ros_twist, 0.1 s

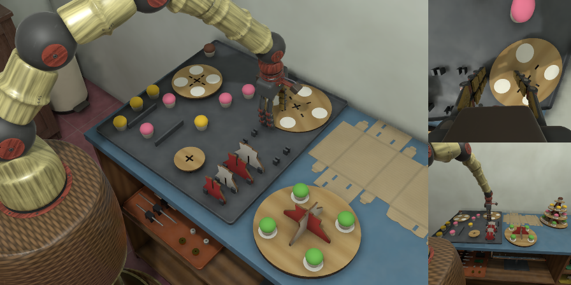R 719 -194 832, 14 2 -99, 98 11 14, 70. Base. Camera -144 -846 1899, 45 50 -74, 68 -73 -7

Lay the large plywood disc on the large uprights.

twist: {linear: {x: -0.012, y: -0.026, z: 0.005}, angular: {x: 0.00, y: 0.00, z: 0.40}}
gripper: {position: 0.070}
cmd_vel: {linear: {x: 0.000, y: 0.000}, angular: {z: 0.00}}
